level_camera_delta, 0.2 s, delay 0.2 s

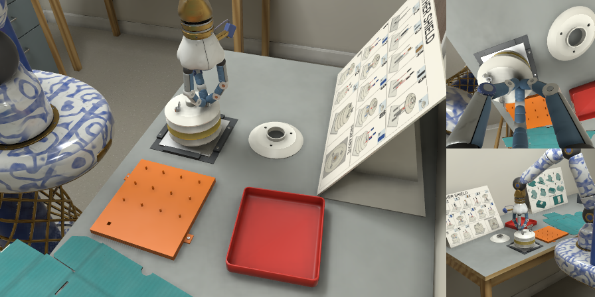R -66 508 685, 0 100 -1, 35 -1 -94, 3, tips 0 -11 146, 7 2 144, -9 4 145. Base. Camera 614, -4 69 72, 100 6 0

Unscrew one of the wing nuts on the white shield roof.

R499501500500387501498t500506497i494497497m508497495 B500500500
